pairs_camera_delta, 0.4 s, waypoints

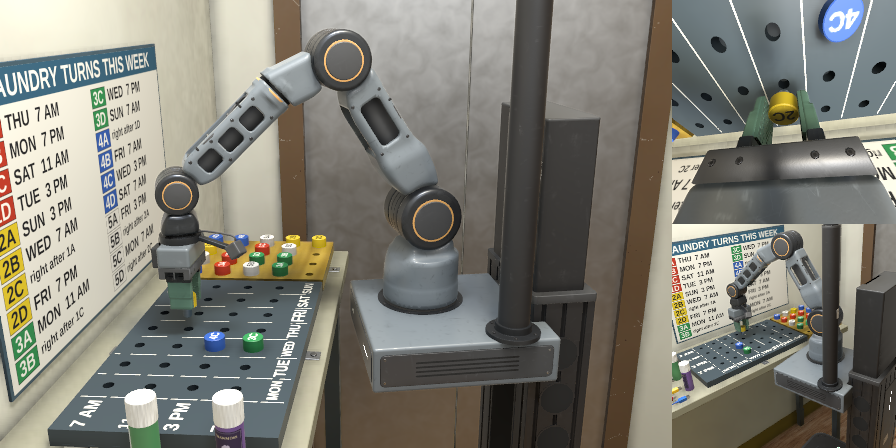R -258 125 1163, 1 96 29, -9 29 -95, 32. Base. Camera 540, -2 -96 -29

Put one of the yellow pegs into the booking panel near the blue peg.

position x=+0 y=+13 z=+4 grip=-10
